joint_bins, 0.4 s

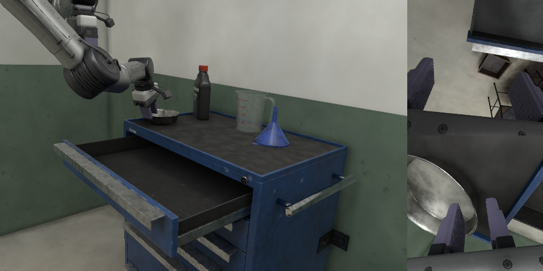R joints 37 14 -49 77 -150 75 -72, 584 -72 163, 31 14 -94, -86 -39 -34, 29. L joints 74 19 -85 118 76 -97 97, 380 2 377, 0 0 -100, 0 -100 0, 94. Torso joints 610. Camera -38 -1050 402, 65 71 -27, 75 -66 6

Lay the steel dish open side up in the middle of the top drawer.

132 125 121 111 131 114 127 38 128 128 128 128 128 128 128 255 127
